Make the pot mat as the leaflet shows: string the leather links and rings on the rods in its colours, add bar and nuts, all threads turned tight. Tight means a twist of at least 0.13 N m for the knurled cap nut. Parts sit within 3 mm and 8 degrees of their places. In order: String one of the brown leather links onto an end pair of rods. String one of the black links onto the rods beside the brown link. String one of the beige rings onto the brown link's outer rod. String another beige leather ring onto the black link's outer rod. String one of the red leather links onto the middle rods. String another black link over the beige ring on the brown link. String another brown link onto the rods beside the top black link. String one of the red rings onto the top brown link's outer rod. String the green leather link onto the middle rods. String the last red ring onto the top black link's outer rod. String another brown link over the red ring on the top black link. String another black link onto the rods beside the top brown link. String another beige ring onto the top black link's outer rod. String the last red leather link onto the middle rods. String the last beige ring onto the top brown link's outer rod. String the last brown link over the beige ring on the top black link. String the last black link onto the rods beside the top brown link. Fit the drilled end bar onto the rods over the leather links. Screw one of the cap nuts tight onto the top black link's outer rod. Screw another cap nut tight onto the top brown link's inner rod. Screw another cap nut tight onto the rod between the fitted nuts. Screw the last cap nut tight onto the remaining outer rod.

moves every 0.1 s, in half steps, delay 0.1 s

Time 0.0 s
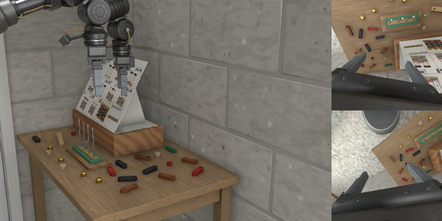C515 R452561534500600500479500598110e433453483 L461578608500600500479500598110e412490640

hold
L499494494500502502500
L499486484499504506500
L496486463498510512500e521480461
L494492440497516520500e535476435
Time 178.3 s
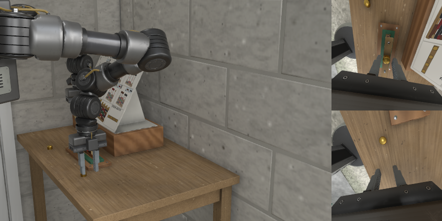C515 R437633557500600500584500554034e490534547 L422610619500600500584500554030e368517635

L498500500500372500500e500502502
L498500500500372500500e500498500
L500500502500374500500e500502502
L500500500500372500500e500508502
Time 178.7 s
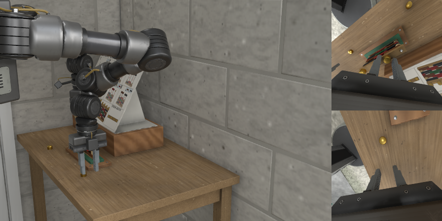C515 R438633557500600500584500554034e490534547 L421609619500600500499500600030e368517635

L500500500500388500479e500506502
L500500500500472500500
L500500498500564500500
L498500500500616500500e505466493
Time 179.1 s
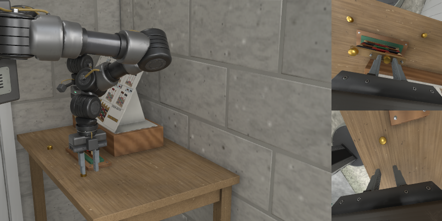C515 R438633557500600500584500554034e490534547 L422610619500600500455500589022e368516635

L500500498500628500500
L500500498500628500500
L500500500500628500500e509464485
L500500500500626500500e506472489
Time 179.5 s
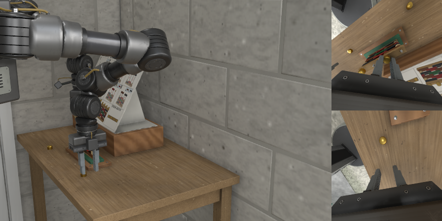C515 R438633557500600500584500554034e490534547 L422610619500600500540500592020e370509633

L500500500500628500500e500492498
L500500500500628500500e500500500
L500500500500626500500e500500500
L500500500500626500500e500500500
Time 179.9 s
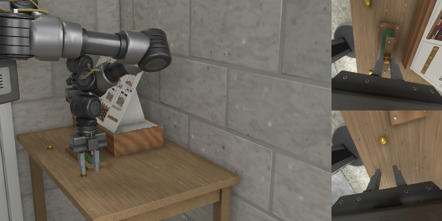C515 R438633557500600500584500554034e490534547 L422610619500600500597500525020e370507632

L500500500500628500500e500500500
L500500500500628500500e500500500
L500500500502626500500e500500500
L500500500502628500500e500500500
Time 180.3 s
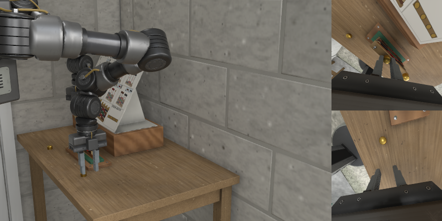C515 R438633557500600500584500554034e490534547 L421610619500600500581500441020e370508632

L500500498500628500500e500500500
L500500498500628500500e503496496
L500500498500628500500e500500500
L500500498500628502500e502504498
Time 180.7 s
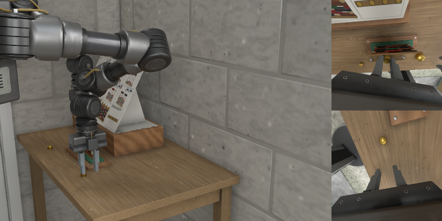C515 R437633557500600500584500554034e490534547 L421610619500600500504500400020e370507632

L500500498500628502500e500502500
L500500498500626500500e500500500
L500500498498628500500e500500500
L500500498498628502500e500500500
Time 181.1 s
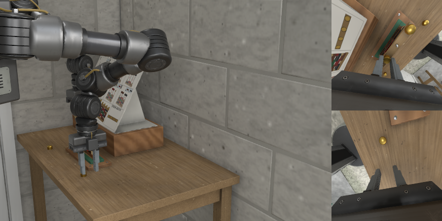C515 R438633557500600500584500554034e490534547 L421610620500600501424501435020e370507632

L500500498500618502500e500500500
L500500498500578500500
L500500498500534500500
hold
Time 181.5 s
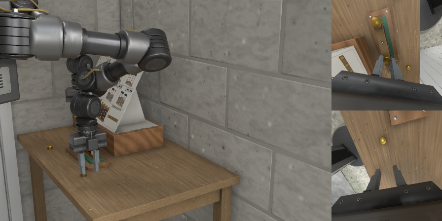C515 R438633557500600500584500554034e490534547 L421610620500600501400500494020e370507632

hold
L500500498500448500510
L500500498500398500500
L500500498498374500500
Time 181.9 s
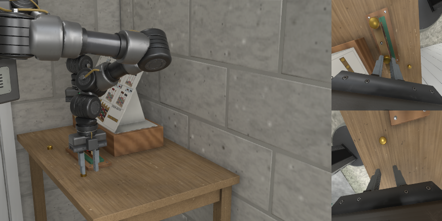C515 R438633557500600500584500554034e490534547 L421610619500600501403500476022e370510633

L500500500500372500500
L500500500500372500500
L500500500500372500500
L498500502500372500500e495516507
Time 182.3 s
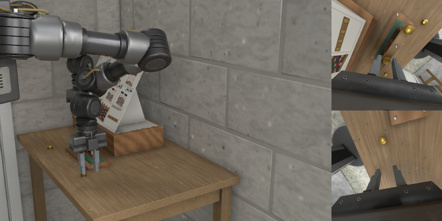C515 R438633557500600500584500554034e490534547 L422610619500600500458500409030e368517635

L500500502502372500500e502500500
L500500500502374500500e502498498
L500500498500374498500e500498500
L500500500500374498500e497502504
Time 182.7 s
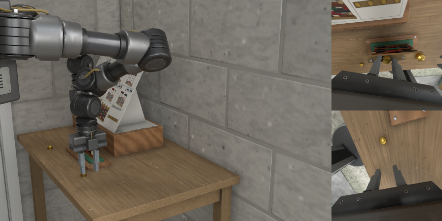C515 R438633557500600500584500554034e490534547 L422610619500600500545501410030e368517635

L500498500500372500500e502498502
L498504498500370500500e502502500
L500498500500372500500e502490500
L500500500500372500500
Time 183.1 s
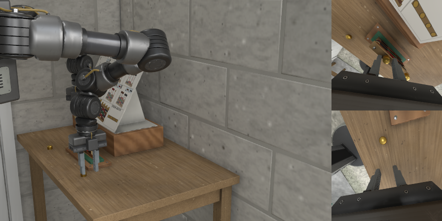C515 R438633557500600500584500554034e490534547 L422610619500600500598500479030e368517635

L500498500500372500500e500502500
L498500500500372500500e500498500
L500498500500374500500e500494498
L500500498500372500500e502500502
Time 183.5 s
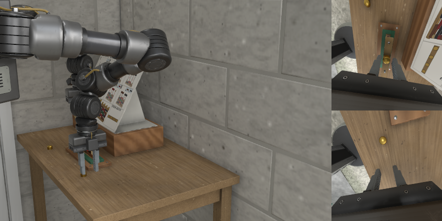C515 R438633557500600500584500554034e490534546 L422610619500600500584500554030e368517635

L500500500500372500500e500502500
L498500500500374500500e500500502
L500498500500372500500e502496502
L500500500500372500500e502504502
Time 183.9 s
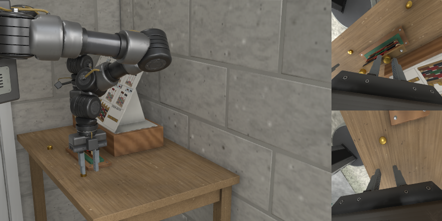C515 R438633557500600500584500554034e490534546 L422610619500600500499500600030e368517635

L500500500500388500479
L498500500500470500500
L500500500500564500500
L500500498500618500500e508464491
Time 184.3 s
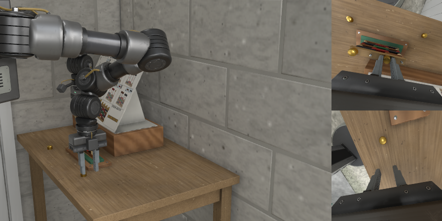C515 R438633557500600500584500554034e490534546 L421610619500600500455500589020e368518635

L500500498500628500500
L500500498500628500500
L500500500500628500500
L500500500500628500500
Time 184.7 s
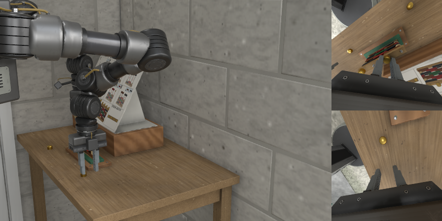C515 R438633557500600500584500554034e490534546 L421610619500600500540500592020e369511633

L500500500500626500500
L500500500502628500500e505492493
L500500500502628500500e500502500
L500500500500626500500e500502500
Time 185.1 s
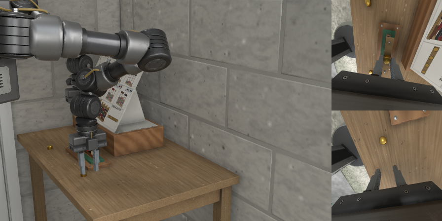C515 R438633557500600500584500554034e490534546 L421610619500600501597500525020e370508632

L500500500500626500500e500500500
L500500500500628500500e500500500
L500500500500626500500e500500500
L500500500500628502500e503498496
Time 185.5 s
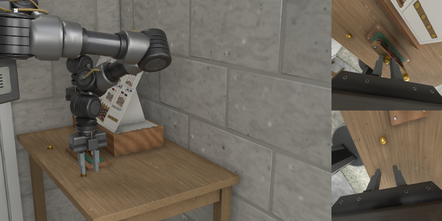C515 R437633557500600500584500554034e490534546 L421610619500600501581500441020e370508632

L500500500500628502500e500500500
L500500498500628500500e502504498
L500500498500630500500e500500500
L500500498500628500500e500500500
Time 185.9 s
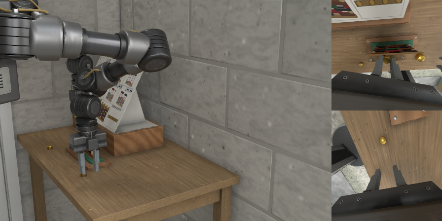C515 R438633557500600500584500554034e490534546 L421610619500600500515500401020e370508632

L500500498500626500500e500502500
L502500498500628500500e500498500
L502500498500626502500e500500500
L500500498500628502500e502504498
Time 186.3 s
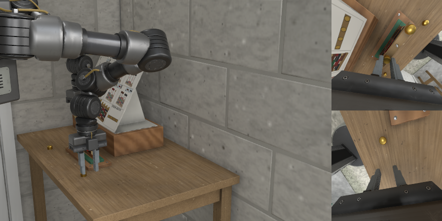C515 R438633557500600500584500554034e490534546 L421610620500600501424500435020e370508632

L500502498498612500510
L500502498498528500500
L500500498500438500500
L500500500500384500500
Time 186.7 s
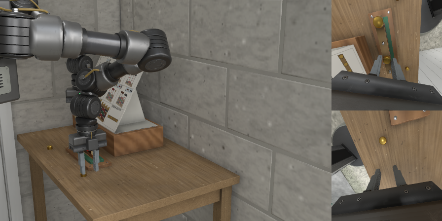C515 R437633557500600500584500554034e490534546 L422610619500600500402500483030e370508632

L500500502500374500500
L498500502500372500500
L500500500500374500500
L500500500500374500500e495524507
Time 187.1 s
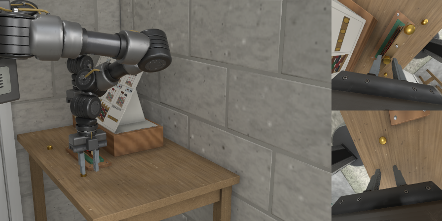C515 R438633557500600500584500554034e490534546 L422610619500600500457500410030e368516635

L500500500500372500500e497510504
L500498500502374500500e502500500
L498500498502372500500e502498498
L500500498500372500500e502500502
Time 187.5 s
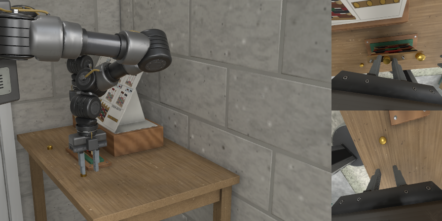C515 R438633557500600500584500554034e490534546 L422610619500600500544500410030e368517635

L500500500500372500500e502498502
L500498500500374500500e500498500
L500500500502374500500e502500498
L500500500500374500500e500502502
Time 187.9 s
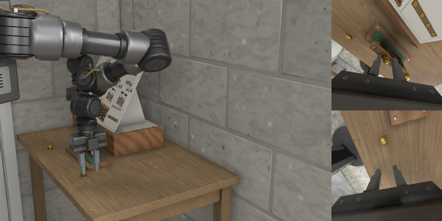C515 R438633557500600500584500554034e490534546 L422610619500600500597500478030e368517635

L500500500500372500500e500500500
L500498500500372500500e502496502
L498502500502374500500e502502498
L500500500500372500500e500498500
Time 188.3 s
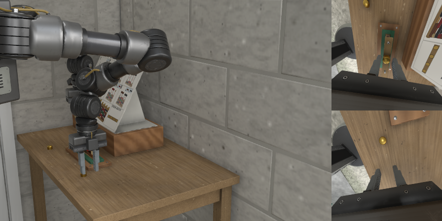C515 R438633557500600500584500554034e490534546 L422610619500600500585500553030e368517635

L500500500500374500500e502498502
L500500500500372500500e501500504
L498500500500372498500e498504502
L498500500500374500500e497506504
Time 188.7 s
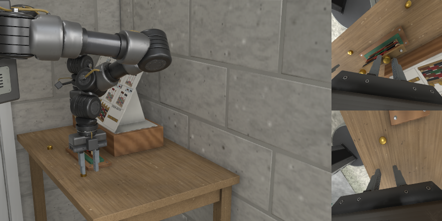C515 R438633557500600500584500554034e490534546 L422610619500600500501500600030e368518635

L500498500500382500500e500506502
L500502498500422500500
L502496500
hold
